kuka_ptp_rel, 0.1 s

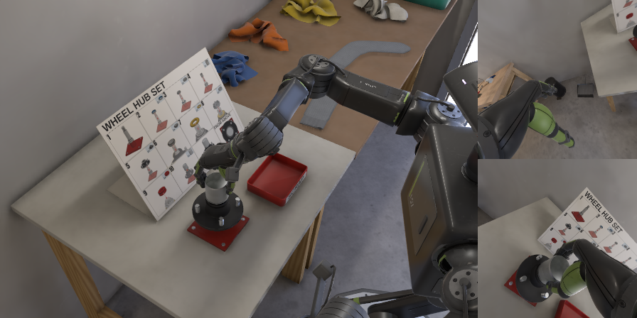R joints 98 20 -85 94 -120 97 -93, 545 -53 162, 0 -1 -100, 96 -30 0, 49, tips 15 15 124, 24 79 125, 5 78 125, -10 41 57, -22 42 51. L joints 50 74 -11 122 78 -101 34, 400 362 224, 0 0 -100, -100 0 0, 96, tips 15 12 123, 21 -106 124, 4 -106 125, -13 -107 122, -28 -104 102. Torso joints 339. Base. Camera 388 635 989, 10 -68 -72, -99 -15 0

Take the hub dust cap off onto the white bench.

R: PTP_REL {A1 1.27, A2 -0.25, A3 0.71, A4 -0.84, A5 1.09, A6 0.74, A7 -0.93}
R: GRIP(34.6)
